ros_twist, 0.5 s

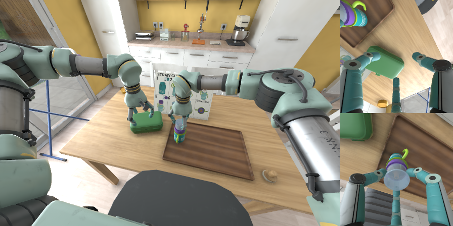R 514 46 156, 0 0 -100, -10 -100 0, 49, tips 0 -32 146, 29 17 146, -28 16 146. L 461 243 216, 0 0 -100, -99 15 0, 80, tips 0 48 147, 42 -24 147, -41 -24 147. Base. Camera 108 19 612, 71 15 -69, 21 -98 0

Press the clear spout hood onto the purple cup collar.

right_twist: {linear: {x: 0.001, y: 0.000, z: 0.000}, angular: {x: 0.00, y: 0.00, z: 0.00}}
right_gripper: {position: 0.034}
right_thumb: {thumb_x: 0.000, thumb_y: 0.000, thumb_z: 0.000}
right_index: {index_x: 0.000, index_y: 0.000, index_z: 0.000}
right_middle: {middle_x: 0.000, middle_y: 0.000, middle_z: 0.000}
left_twist: {linear: {x: 0.000, y: 0.000, z: 0.000}, angular: {x: 0.00, y: 0.00, z: 0.00}}
left_gripper: {position: 0.081}
left_thumb: {thumb_x: 0.000, thumb_y: 0.000, thumb_z: 0.000}
left_index: {index_x: 0.000, index_y: 0.000, index_z: 0.000}
left_middle: {middle_x: 0.000, middle_y: 0.000, middle_z: 0.000}
cmd_vel: {linear: {x: 0.000, y: 0.000}, angular: {z: 0.000}}
